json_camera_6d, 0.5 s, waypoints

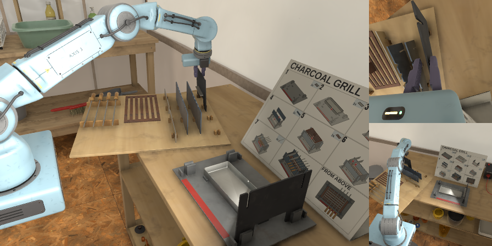R 68 -198 1167, 1 66 75, 99 -12 10, 18. Base. Camera 510, 1 -88 -47
{"arm": {"position": [0.068, -0.198, 1.167], "rotation": [-0.160, -0.738, 0.656, 0.987, -0.123, 0.102], "gripper": 0.018}, "base": [0.000, 0.000, 0.000]}

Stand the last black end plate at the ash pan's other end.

{"arm": {"position": [0.067, -0.184, 1.174], "rotation": [-0.160, -0.738, 0.656, 0.987, -0.123, 0.102], "gripper": 0.018}, "base": [0.000, 0.000, 0.000]}
